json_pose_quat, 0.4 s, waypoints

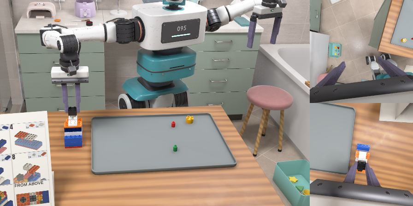R 291 -566 124, 0 0 -100, -35 -94 0, 30. L 364 288 297, 0 0 -100, 0 -100 0, 128. Base. Camera 1511 -936 838, -75 45 -48, 49 87 5
{"right": {"position": [0.291, -0.566, 0.124], "rotation": [0.000, 0.984, -0.176, -0.002], "gripper": 0.030}, "left": {"position": [0.364, 0.288, 0.297], "rotation": [0.000, 1.000, 0.000, 0.001], "gripper": 0.128}, "base": [0.000, 0.000, 0.000]}

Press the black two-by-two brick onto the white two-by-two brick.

{"right": {"position": [0.291, -0.566, 0.121], "rotation": [-0.001, 0.983, -0.183, 0.001], "gripper": 0.000}}
